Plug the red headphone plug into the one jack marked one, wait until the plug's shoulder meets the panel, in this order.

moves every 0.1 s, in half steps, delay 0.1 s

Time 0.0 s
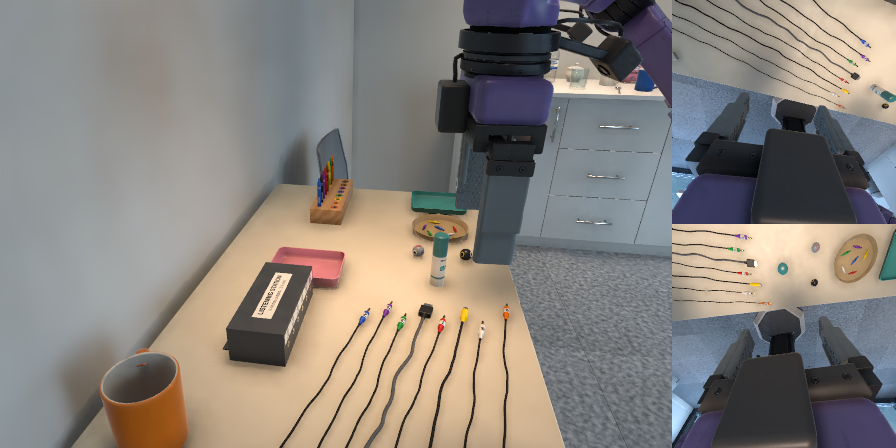C526 R561546425500600500510500600094e624500480 L533546343500600500510500600094e614489323

hold
B502500495
B508500481
L498500502 B516499463
R497502505 B524499447
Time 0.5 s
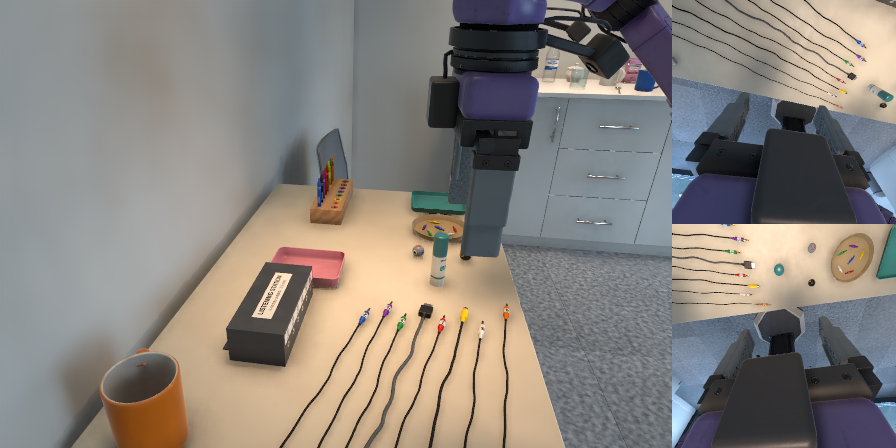C526 R561546431500600500515500599094e626500483 L528546350500600500515500599094e608489327

R495504507 B528498438
L497502505 B530498434
R502500501 B528498437
R504498501 B524499446
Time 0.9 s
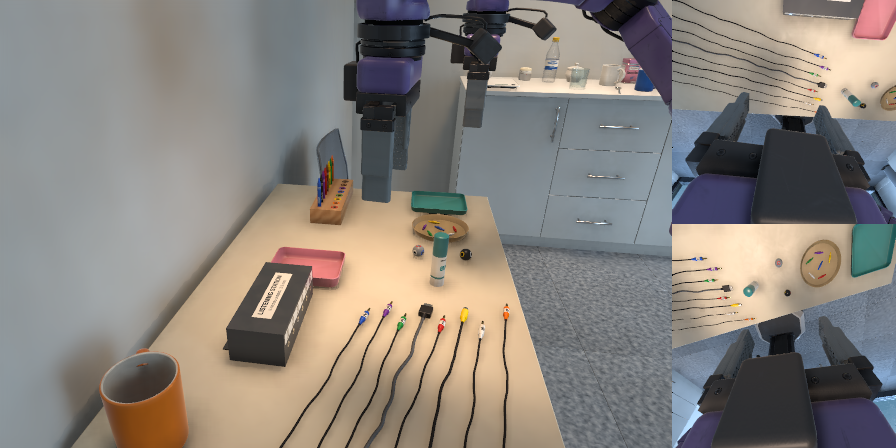C526 R559547452500600500531500595094e632500490 L513547378500600500531500595094e592489338

B518499460
B511500477
R502498495 L502498495
R501498493
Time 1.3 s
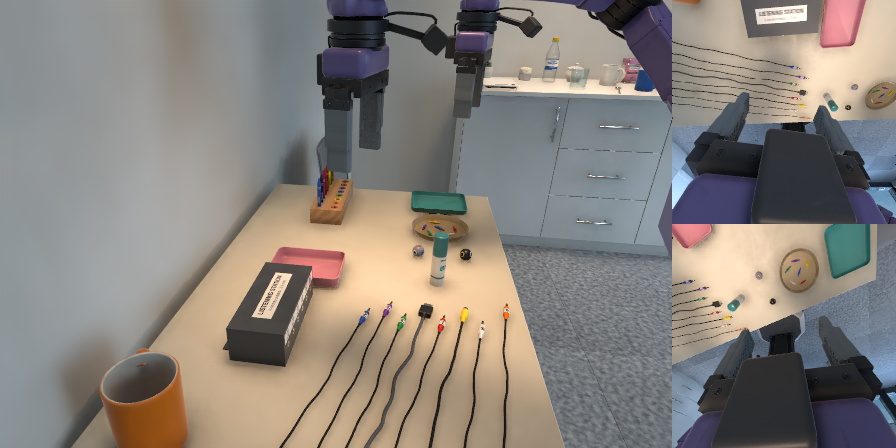C526 R560547465500600500540500591094e637500496 L507547396500600500540500592094e579489351

hold
hold
hold
L515518503500512500493
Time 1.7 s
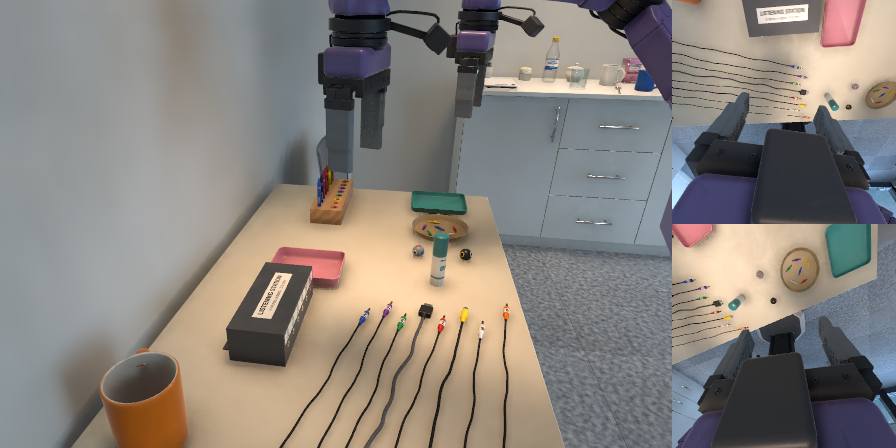C526 R560547464500600500540500592094e637500496 L508546395500600500540500592094e579489350

L535536502500526500480
L560562503500546500500
L574578505500560500488
L580590506500570500500
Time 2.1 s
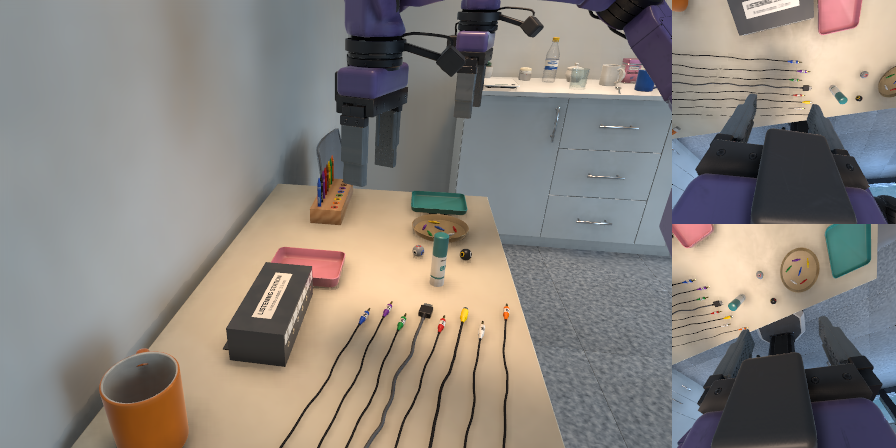C526 R560546463500600500540500592094e637500496 L514554395500600500555500583062e581487348

L578592507500572500487
L571592507500574500500
L565590505500574500487
L558590504500574500500
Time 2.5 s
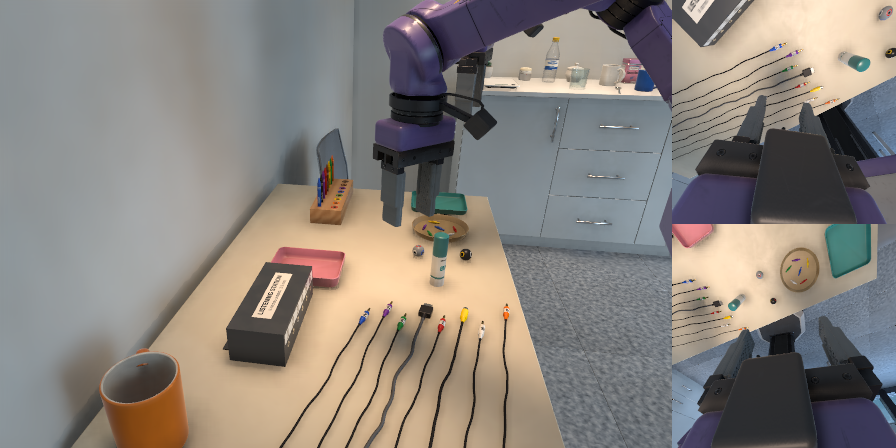C526 R560547464500600500540500592094e637500496 L527570396500600500586501552037e584485342

L552588505499572498496
L545586504499572498500
L539584505502572499500e456526484
L531582504502572499500e452530484
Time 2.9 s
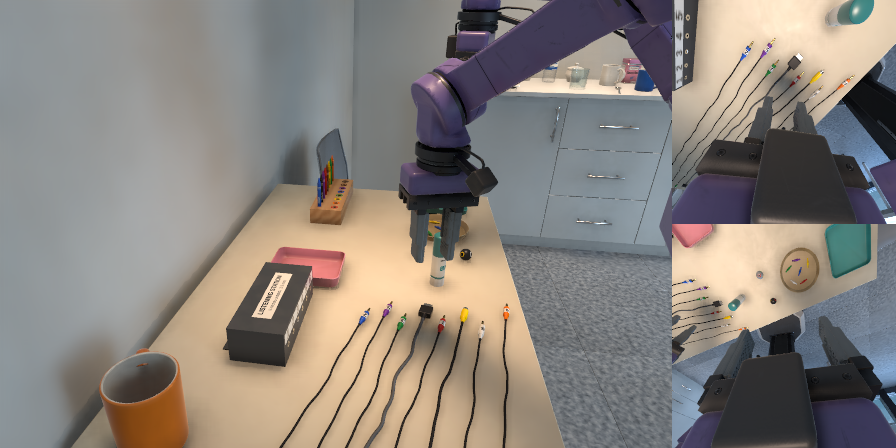C526 R560547464500600500540500592094e637500496 L536585397500600499599500510032e579488338

L526578502502570499500
L518568500500562500500
L512558501500550500500
L507548501500532500500
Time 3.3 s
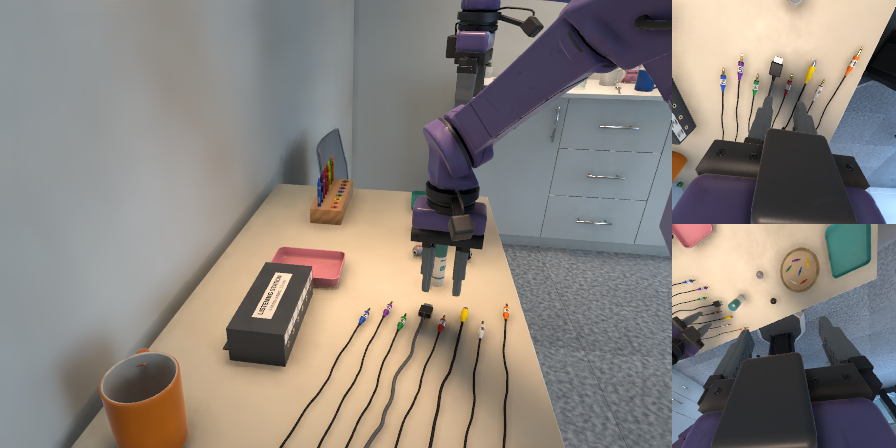C526 R560547463500600500540500592094e637500496 L540598397500600500595500470032e571493337

L504540500
L502526499
hold
hold
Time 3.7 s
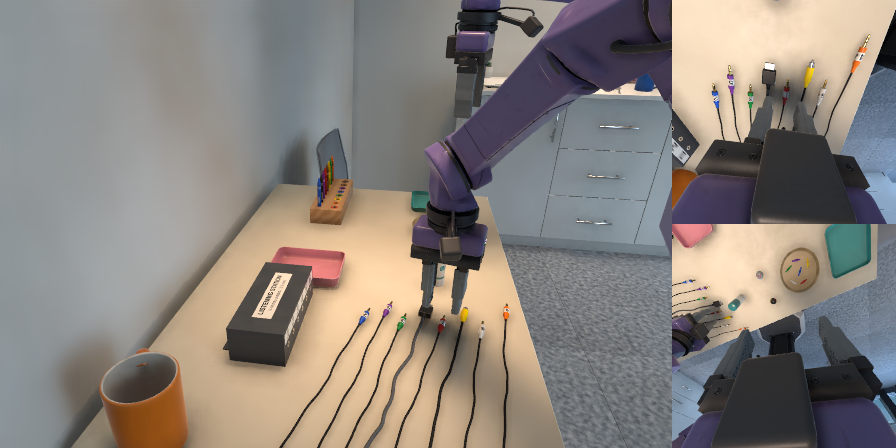C526 R560547464500600500540500592094e637500496 L541605397500600500592499460032e567496338

hold
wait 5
L502516499501496502485
L503530496501492502500
L504544495
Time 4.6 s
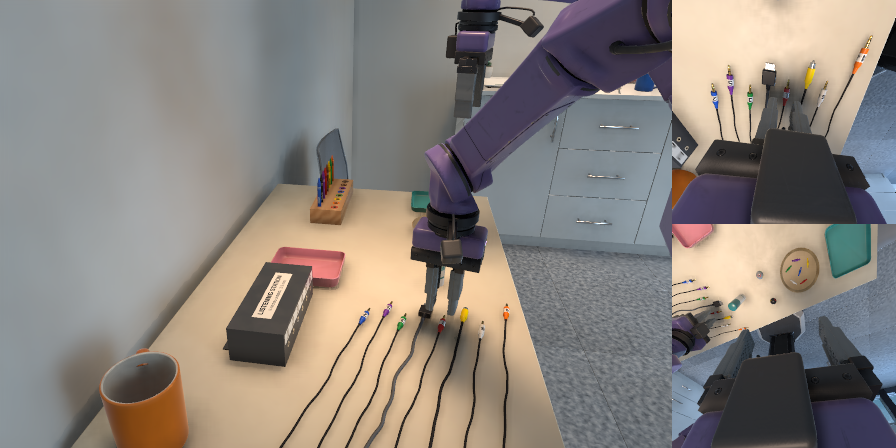C526 R560547463500600500540500592094e637500496 L541607397500600500593500462017e567496340

L503544496
L502536499
L500526500
hold
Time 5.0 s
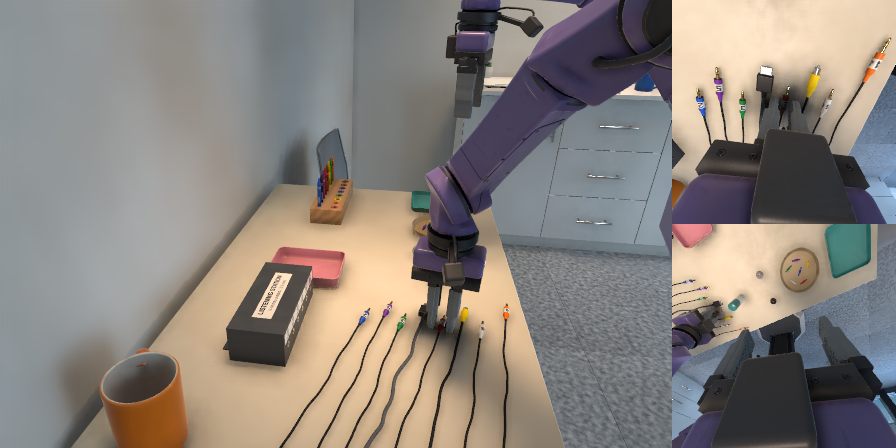C526 R560547464500600500540500592094e637500496 L541614397500600500593500464017e565498343

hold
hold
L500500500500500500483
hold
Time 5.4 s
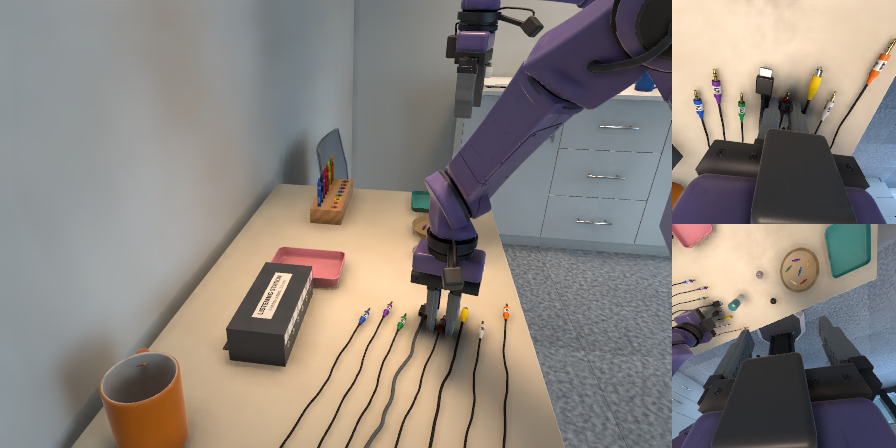C526 R560547464500600500540500592094e637500496 L541614397500600500593500464016e565499343

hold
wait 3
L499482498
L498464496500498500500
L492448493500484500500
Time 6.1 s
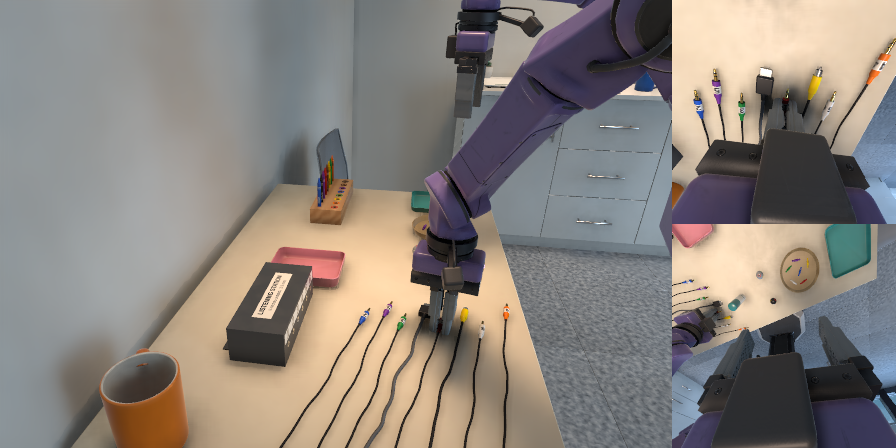C526 R560547464500600500540500592094e637500496 L541614397500600500593500464008e565499343

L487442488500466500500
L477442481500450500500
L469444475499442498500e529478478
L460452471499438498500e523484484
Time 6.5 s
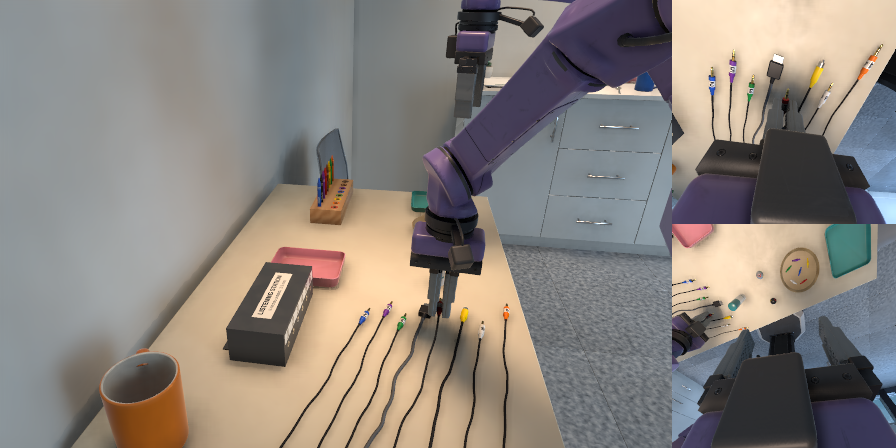C526 R560547464500600500540500592094e637500496 L538603394499600500599501484008e571493338

L454462467499436498500e519488488
L450474465500436500500e513490498
L448482464500436500500e508494503
L446492465498436501500e500498509
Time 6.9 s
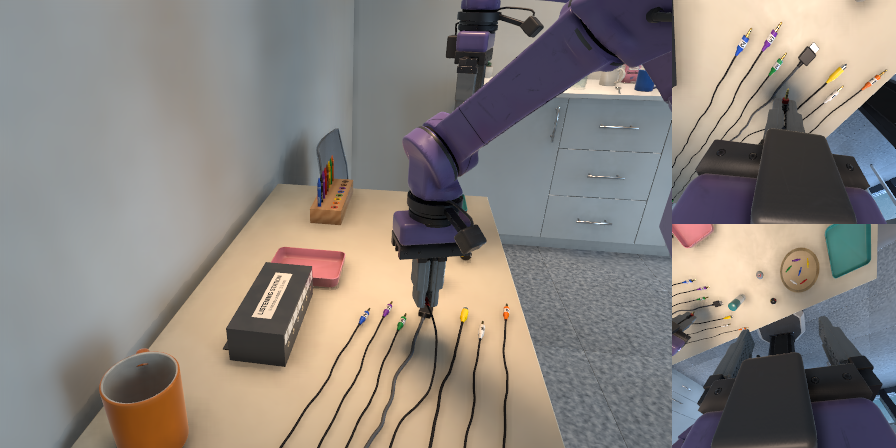C526 R560547463500600500540500592094e637500496 L532597389500600500598500517008e573492337

L444502466498436501500e494504514
L443510468498436501500e488508520
L444516470500436500500e485512523
L444522475500436500500
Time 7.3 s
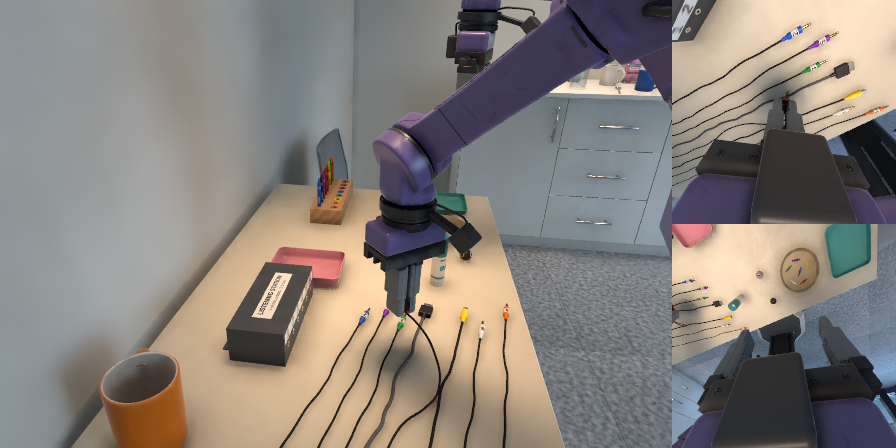C526 R560547464500600500540500592094e637500496 L522597384500600500585500553008e572492338

L446526478500438500500
L448530482501438502500
L450532485501436502500
L451532491501436502500
